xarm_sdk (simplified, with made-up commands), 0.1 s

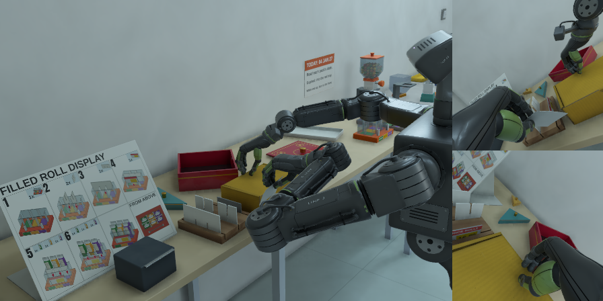R 676 -80 92, 8 18 -98, 90 41 15, 12, tips 15 34 125, 21 61 126, 4 61 125, -12 61 122, -27 63 110. L 453 91 161, 49 5 -87, -86 -10 -50, 0, tips 14 -42 123, 22 -56 123, 4 -57 122, -12 -58 120, -27 -63 110. Base. Camera -253 1196 740, 59 -74 -34, -79 -61 -5
right.set_servo_cartesian([676.2, -79.9, 91.7, 171.5, -7.6, 115.9])
right.set_gripper_position(104)
right.move_thumb(15.3, 33.8, 124.5)
right.move_index(20.8, 60.6, 125.6)
right.move_middle(3.9, 60.6, 125.4)
right.move_ring(-12.4, 60.9, 121.8)
right.move_little(-27.3, 62.6, 109.6)
left.set_servo_cartesian([452.8, 91.0, 160.8, -150.2, -0.2, -83.8])
left.set_gripper_position(0)
left.move_thumb(14.4, -41.7, 123.3)
left.move_index(21.7, -55.8, 123.0)
left.move_middle(4.0, -57.2, 122.4)
left.move_ring(-11.7, -58.3, 120.0)
left.move_little(-27.2, -62.7, 109.6)
base.move(0.0, 0.0, 0.0)

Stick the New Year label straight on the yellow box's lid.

right.set_servo_cartesian([680.1, -81.2, 88.4, 171.6, -7.5, 115.8])
right.set_gripper_position(127)
right.move_thumb(14.3, 30.8, 124.5)
right.move_index(20.8, 60.6, 124.7)
right.move_middle(3.9, 60.5, 125.5)
right.move_ring(-12.4, 60.8, 121.8)
left.set_servo_cartesian([453.1, 90.8, 160.6, -150.3, -0.2, -83.8])
left.set_gripper_position(2)
left.move_thumb(13.9, -41.7, 123.2)
left.move_index(21.6, -55.5, 123.0)
left.move_middle(4.0, -56.6, 123.1)
left.move_ring(-11.6, -58.4, 119.9)
left.move_little(-27.2, -62.8, 109.6)
